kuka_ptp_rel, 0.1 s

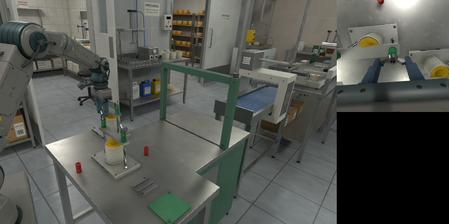R joints -34 31 2 86 -1 63 27, 514 322 243, 0 0 -100, -15 99 0, 51. Torso joints 534. Base. Camera 196 -613 663, 55 73 -40, 81 -59 4

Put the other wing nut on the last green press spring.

PTP_REL {A1 0.01, A2 0.28, A3 0.00, A4 0.02, A5 -0.01, A6 -0.26, A7 0.00}
GRIP(40.7)
